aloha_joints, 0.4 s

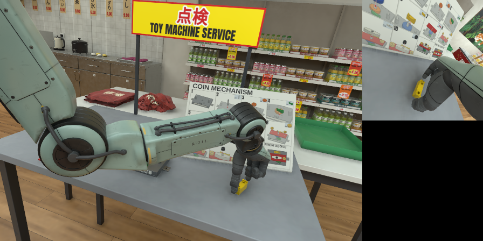R joints 67 19 81 17 -68 -30, 384 -536 32, -1 0 -100, 78 -63 -1, 47, tips 20 10 149, 20 101 150, 8 52 90, -13 48 80. Torso joints 773. Base. Camera -176 -342 419, 94 2 -35, 6 -99 10
[1.174, 0.340, 1.418, 0.305, -1.191, -0.523, 0.41, 0.020, 0.010, 0.149, 0.020, 0.101, 0.150, 0.008, 0.052, 0.090, -0.013, 0.048, 0.080, 0.773, 0.000, 0.000, 0.000]

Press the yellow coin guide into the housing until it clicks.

[1.175, 0.339, 1.390, 0.310, -1.162, -0.534, 0.32, 0.019, 0.017, 0.149, 0.020, 0.093, 0.150, 0.008, 0.052, 0.090, -0.013, 0.048, 0.080, 0.773, 0.000, 0.000, 0.000]
